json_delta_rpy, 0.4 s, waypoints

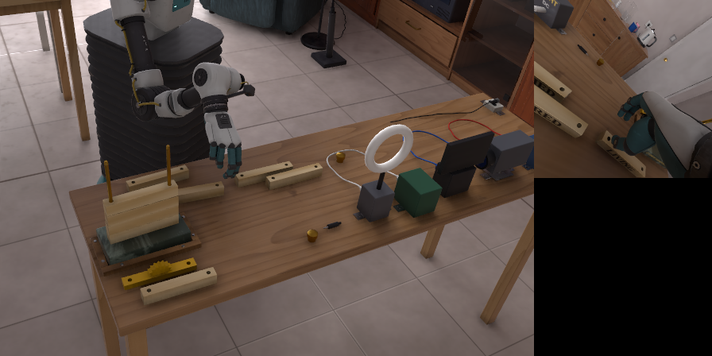R 580 -412 83, 5 -22 -97, 87 -47 15, 36, tips 15 21 125, 24 73 125, 6 73 125, -10 40 66, -21 39 60. Base. Camera 1217 -1316 968, -38 67 -63, 83 55 8

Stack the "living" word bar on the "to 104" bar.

{"arm": {"position": {"x": 3.9, "y": 5.0, "z": -8.0}, "rotation": {"roll": 0.3, "pitch": 1.8, "yaw": -0.3}, "thumb": {"thumb_x": -0.2, "thumb_y": -0.6, "thumb_z": -0.3}, "index": {"index_x": -0.6, "index_y": 0.7, "index_z": -0.5}, "middle": {"middle_x": 0.2, "middle_y": 0.3, "middle_z": 0.2}, "ring": {"ring_x": 0.2, "ring_y": 0.0, "ring_z": 0.1}, "little": {"little_x": 0.0, "little_y": -0.1, "little_z": -0.7}}}
